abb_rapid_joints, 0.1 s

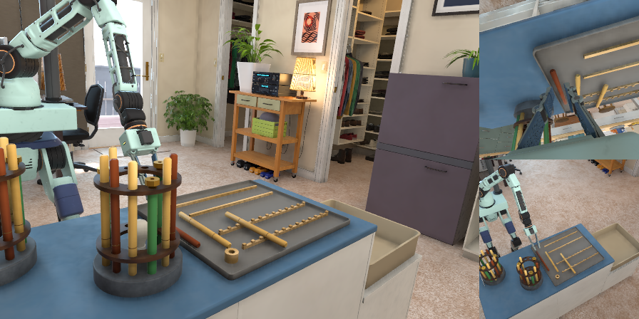R joints -45 48 -19 112 29 -10 5, 578 218 782, 57 1 -82, -2 100 0, 27. Torso joints 326. Base. Camera 1410 -230 1131, -71 65 -25, 66 75 7
MoveAbsJ [-44.6,48.2,-19.0,112.2,28.7,-9.5,4.5], vmax, fine, tool0;
g_MoveTo 27.1;
Set_torso [325.6];
Set_base [0.0,0.0,0.0];

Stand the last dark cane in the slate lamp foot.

MoveAbsJ [-42.9,49.9,-17.2,111.9,28.0,-11.4,4.9], vmax, fine, tool0;
g_MoveTo 23.7;
Set_base [0.2,0.1,0.0];
